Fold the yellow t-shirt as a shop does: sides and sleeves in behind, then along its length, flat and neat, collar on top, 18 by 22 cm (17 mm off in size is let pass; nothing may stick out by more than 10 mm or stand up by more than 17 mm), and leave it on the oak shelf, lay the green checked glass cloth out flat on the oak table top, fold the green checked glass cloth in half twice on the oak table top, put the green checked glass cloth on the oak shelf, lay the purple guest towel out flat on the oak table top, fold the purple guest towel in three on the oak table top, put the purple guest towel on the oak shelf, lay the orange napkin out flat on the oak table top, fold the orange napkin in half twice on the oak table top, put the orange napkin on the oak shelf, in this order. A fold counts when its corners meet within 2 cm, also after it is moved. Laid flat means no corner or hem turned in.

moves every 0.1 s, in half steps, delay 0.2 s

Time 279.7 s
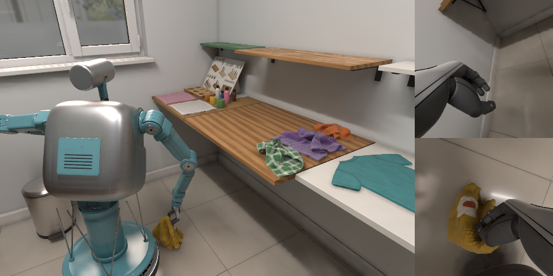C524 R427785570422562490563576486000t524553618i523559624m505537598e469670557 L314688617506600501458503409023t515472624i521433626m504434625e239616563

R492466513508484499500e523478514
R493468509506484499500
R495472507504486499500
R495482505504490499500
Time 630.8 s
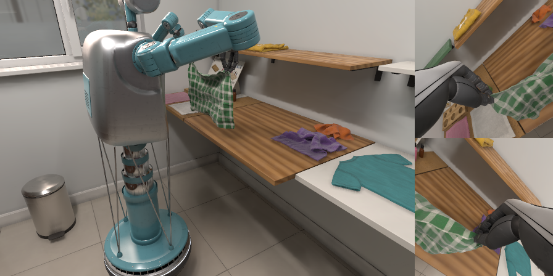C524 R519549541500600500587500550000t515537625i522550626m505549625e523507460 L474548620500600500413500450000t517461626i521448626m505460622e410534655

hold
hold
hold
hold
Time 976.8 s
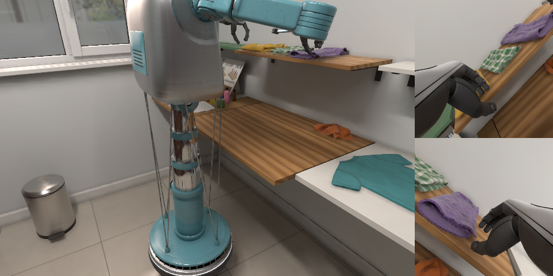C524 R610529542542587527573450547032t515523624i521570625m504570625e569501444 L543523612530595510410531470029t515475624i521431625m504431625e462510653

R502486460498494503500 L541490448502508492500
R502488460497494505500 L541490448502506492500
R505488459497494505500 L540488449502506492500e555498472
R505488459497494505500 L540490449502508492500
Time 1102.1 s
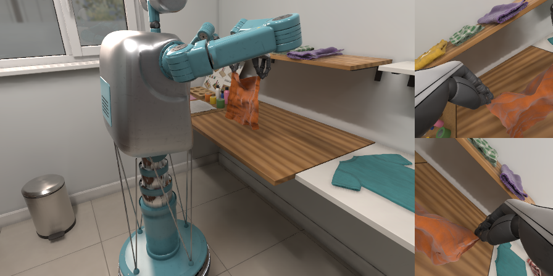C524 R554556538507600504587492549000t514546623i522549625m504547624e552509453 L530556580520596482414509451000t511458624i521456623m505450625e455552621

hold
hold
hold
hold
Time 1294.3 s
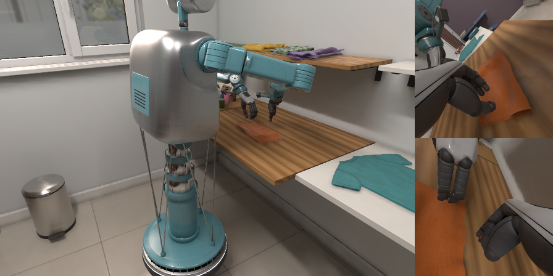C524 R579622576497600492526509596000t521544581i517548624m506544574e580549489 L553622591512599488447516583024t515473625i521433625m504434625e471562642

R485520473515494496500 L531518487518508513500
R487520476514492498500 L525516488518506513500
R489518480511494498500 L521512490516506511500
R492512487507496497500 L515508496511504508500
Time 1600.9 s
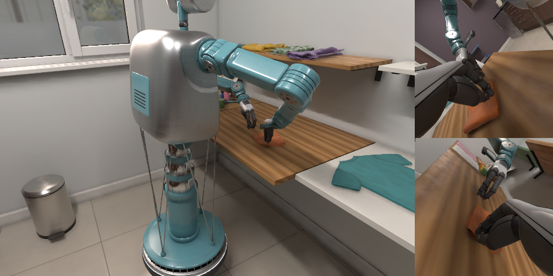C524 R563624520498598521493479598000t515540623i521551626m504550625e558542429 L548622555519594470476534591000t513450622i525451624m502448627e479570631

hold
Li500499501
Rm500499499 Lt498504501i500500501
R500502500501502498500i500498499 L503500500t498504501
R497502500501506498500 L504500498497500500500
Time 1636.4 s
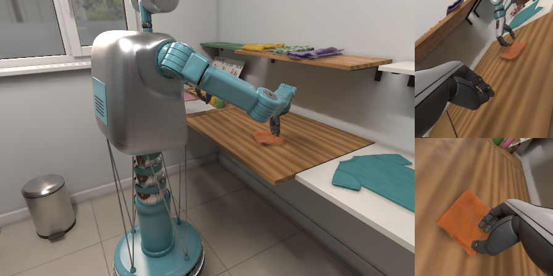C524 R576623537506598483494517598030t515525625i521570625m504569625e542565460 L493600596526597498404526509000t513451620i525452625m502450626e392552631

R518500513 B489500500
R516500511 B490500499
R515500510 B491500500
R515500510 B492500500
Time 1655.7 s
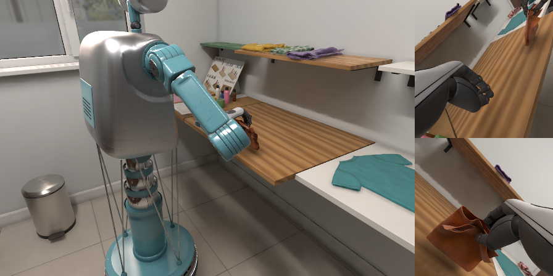C524 R536603512555577531566437540000t516540623i520556625m505555625e511575415 L485600590526597498404526509000t511455620i523453624m502449626e384552625

R518464510500500503500
R516470509e519488508
R511478505
R506488502
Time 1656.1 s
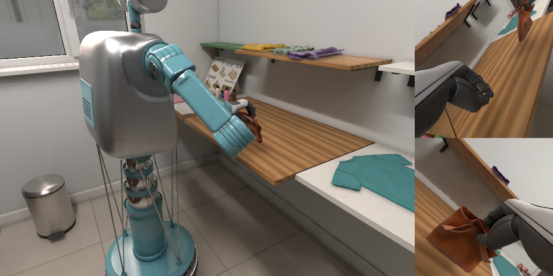C524 R540596514554578531568438540000t516540623i520556625m505555624e514574417 L485600590526597498404526509000t511455620i523453624m502449626e384552625

R502496501
hold
hold
hold
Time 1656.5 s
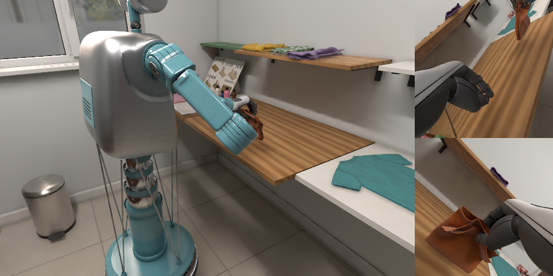C524 R541593514554578531568438540000t516540623i520556625m505555624e516572418 L485600590526597498404526509000t511455620i523453624m502449626e384552625

hold
hold
hold
hold
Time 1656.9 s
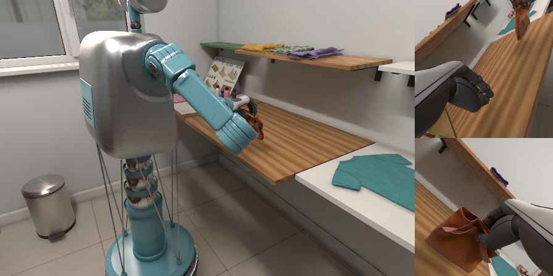C524 R541593514554578531568438540000t516540623i520556625m505555624e516572418 L485600590526597498404526509000t511455620i523453624m502449626e384552625

hold
R500496500 L500496500
R500486500e482504497 L500488500e496496495
R500474500e469500495 L500474500e494490491
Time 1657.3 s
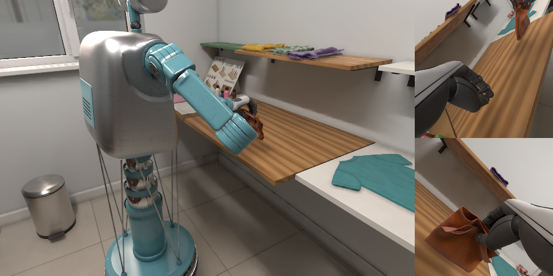C524 R541593514554578531568438540000t516540623i520556625m505555624e516572418 L485600590526597498404526509000t511455620i523453624m502449626e384552625

R498464499e465490495 L498464499e494478488
R500454500e466484496 L498454499e494470491
R500446500e467482499 L500446500e494466491
R500448500e470480501 L500448500e496464492
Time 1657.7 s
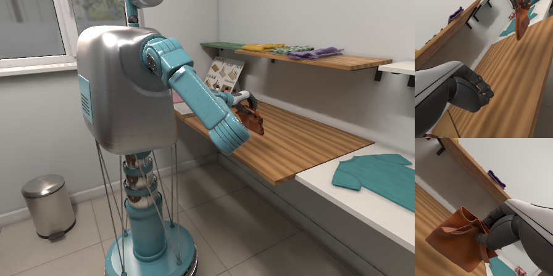C524 R541587514554578531568438540000t516540623i520556625m505555624e511572417 L484594590526597498404526509000t511455620i523453624m502449626e383549623

R500454500e473476501 L500456500e496464492
R500460500e476474500 L500460500e496464492
R500460500e477472501 L500460500e497464493
R500458500e477474501 L500458500e497466493
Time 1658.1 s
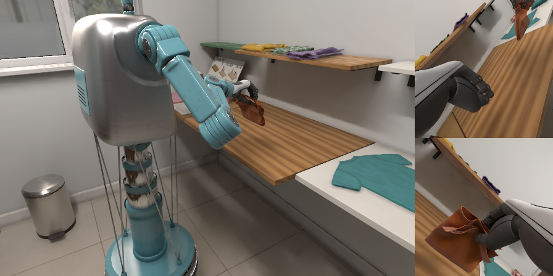C524 R541576514554578531568438540000t516540623i520556625m505555624e505567417 L484583590526597498404526509000t511455620i523453624m502449626e382542622

R500462500e477474501 L500460500e497466493
R500462500e479474502 L500462500e497466493
R500460500e478474504 L502460501e497466493
R500458500e475474504 L500458500e497466493
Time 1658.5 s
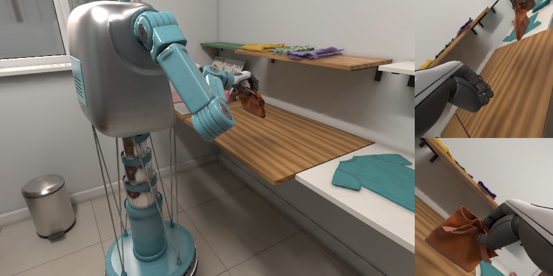C524 R541567514554578531568438540000t516540623i520556625m505555624e500561418 L484574590526597498404526509000t511455620i523453624m502449626e381534620

R500458500e474474506 L500458500e497466493
R500458500e473476508 L500460500e497466493
R500462500e470478508 L500462500e497466493
R500464500e466480510 L500464500e497468493
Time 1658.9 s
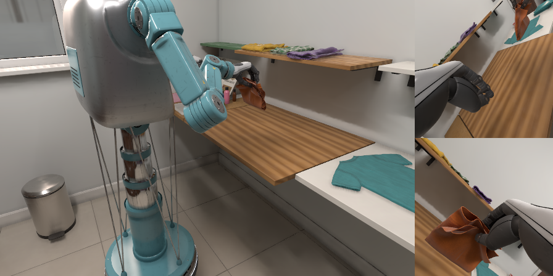C524 R541558514554578531568438540000t516540623i520556625m505555624e495556418 L485565590526597498404526509000t511455620i523453624m502449626e381527619

R500470500e462482510 L500470500e499472492
R500482500e458490512 L500480500e497482491
Re465504512 Le497496493
L500500500
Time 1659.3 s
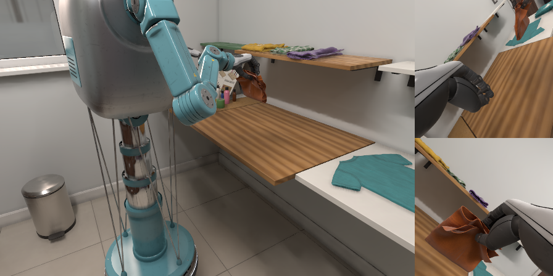C524 R541551514554578531568438540000t516540623i520556625m505555624e488551420 L485558590526597498404526509000t511455620i523453624m502449626e380520617

L502500501
R500496500502500501500
Lt499502500
hold
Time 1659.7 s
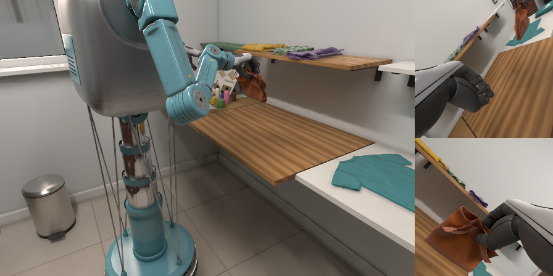C524 R541551514554578531568438540000t516540623i520556625m505555624e483552422 L485558590526597498404526509000t511455620i523453624m502449626e380520616

hold
hold
hold
hold
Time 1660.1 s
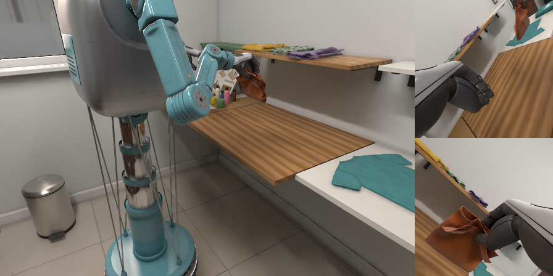C524 R541551514554579531568438539000t516540623i520556625m505555624e483552422 L485558590526597498404526509000t511455620i523453624m503449626e380520616

B501499500
B506493498
B514484495
B523474492
Lt498501501 B531465490
B536459489
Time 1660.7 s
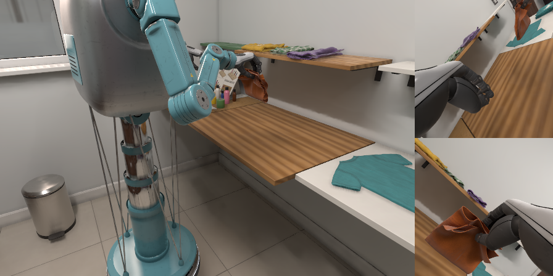C524 R544550513554578531568438539000t516540623i520556625m505555624e487552420 L489558589526596497404526510000t511455620i523453624m503449626e385519615

B539456488
B540455487
B539455487
B536459488
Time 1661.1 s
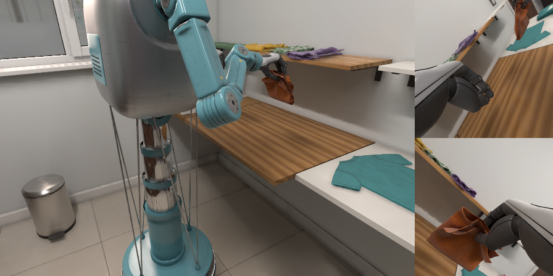C524 R568551503555579529570438536000t515540623i520556625m505555624e507552412 L515558580526597497404526513000t511455621i523453624m502449626e411519611

B531465490
B524473492
B515482495
B506493498
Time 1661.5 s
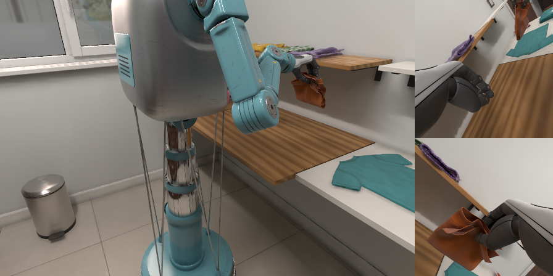C524 R593551491556579527571438534000t515540623i520556625m505555624e527552403 L542558571525597496405526516000t511455621i523453624m502449626e440520605

hold
hold
hold
hold
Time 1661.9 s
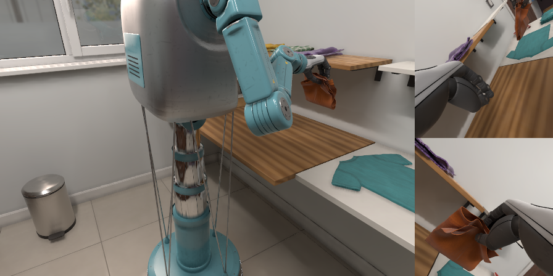C524 R598551488556579527571438533000t515540623i520556625m505555624e532552401 L549558568525597496405526517000t511455621i523453624m502449626e447519604

hold
Lt499502500
hold
hold
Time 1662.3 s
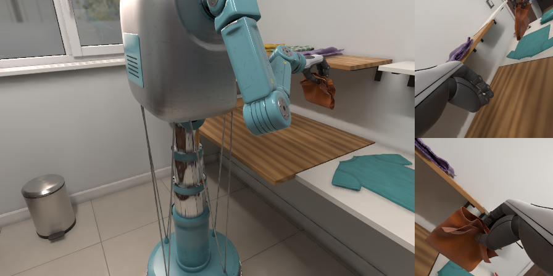C524 R598551488556579526571438533000t515540623i520556625m505555624e532552401 L548558568526597495405526517000t511455621i523453624m502449626e446519604

hold
hold
hold
hold
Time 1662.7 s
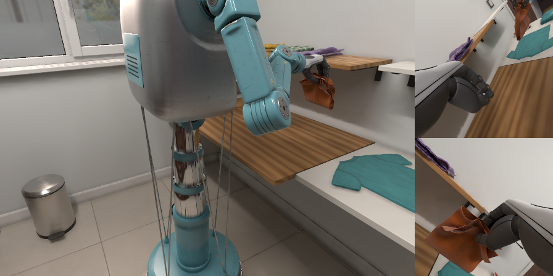C524 R598551488556579526571438533000t515540623i520556625m505555624e532552401 L548558568526597495405526517000t511455620i523453624m502449626e446519604

hold
hold
R501494503
R503486506
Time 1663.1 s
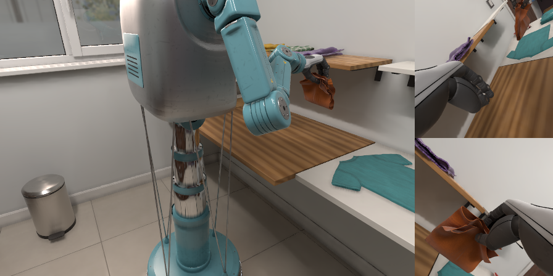C524 R598551488556579526571438533000t515540623i520556625m505555624e532552401 L548558568526597495405526517000t511455620i523453624m502449626e446519604

R507472511500498500500
R511458518 Lt498501501
R513444521500498500500
R516438525500496500500
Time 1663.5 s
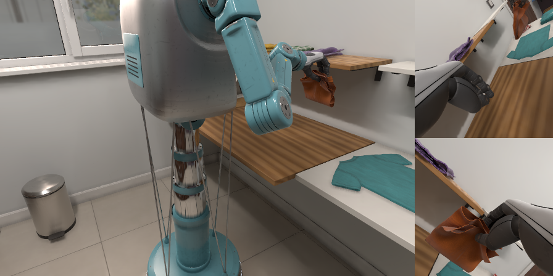C524 R598548490556579527571438534000t515540623i520556625m505555624e535552403 L548558568526597495405526517000t511455620i523453624m502449626e446519604

R517434526
R517434526500496500500e558484547
R516436528e558480547
R518440529500498500500
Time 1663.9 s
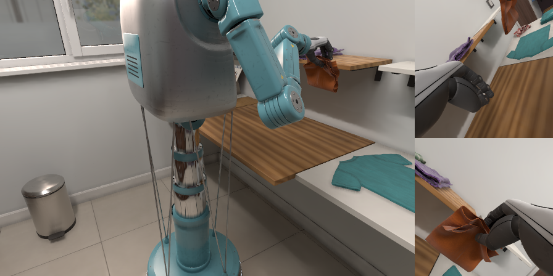C524 R602535495555579528570438535000t515540623i520556625m505555624e544551412 L548558568526597495405526517000t511455621i523453624m502449626e446519604

R521442531500496500500 Lt499501500
R525442533501496498500
R528444535502498497500
R529448538502498497500
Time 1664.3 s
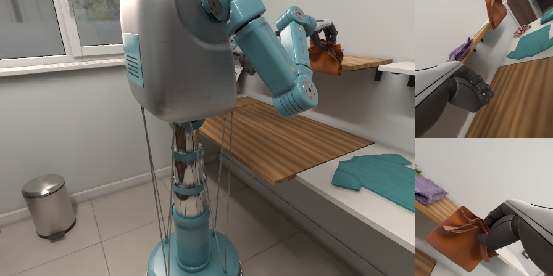C524 R606522501554579529570438537000t515540623i520556625m505555624e556547422 L548558568526597495405526517000t511455621i523453624m502449626e446520604

R531452539502496497500
R534456538
R540468539502498497500
R544480539502498497500
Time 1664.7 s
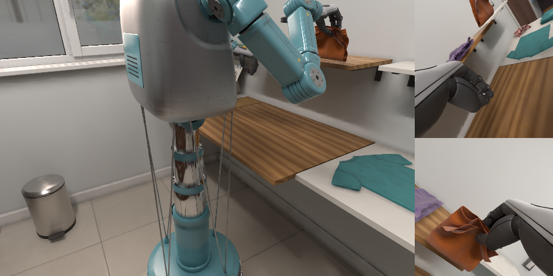C524 R612511509555577531567437538000t515540623i520556625m505555624e564541433 L548558568526597495405526517000t511455620i523453624m502449626e446520604

R549490540502498497500
R551494539
R553498540502498497500
R551498539
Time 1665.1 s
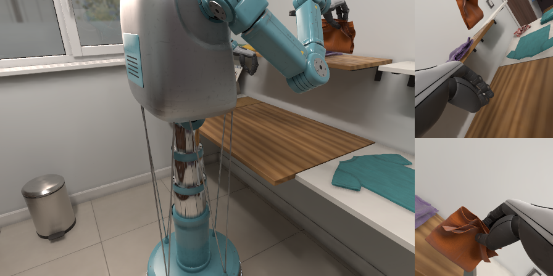C524 R621505518556576532566435538000t515540623i520556625m505555624e568535441 L548558568526597495405526517000t511455620i523453624m502449626e446520604

R549500535504498498500
R546504533e511480518
R541508528502500497500
R537510524502500497500
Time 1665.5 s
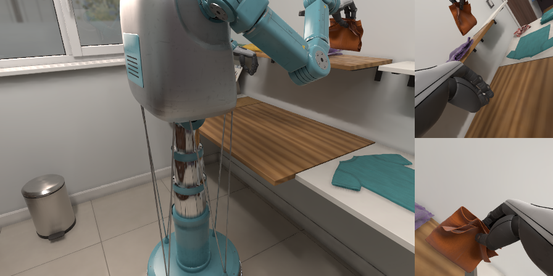C524 R633505526557575534564434538000t516540623i520556625m505555624e570531446 L548558568526597495405526517000t511455620i523453624m502449626e446520604

R534514522502500497500
R530514520502500497500
R523518513502500497500
R512520507502500497500
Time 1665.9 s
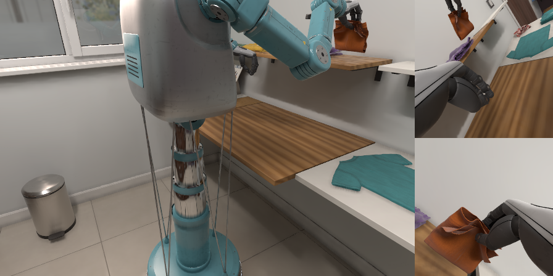C524 R641507531558573535563432537000t516541623i520557625m505555624e572528450 L548558568526597495405526517000t511455620i523453624m502449626e446519604

R502524501
R495526497501500498500
R494524494501500498500
R494522494501500498500
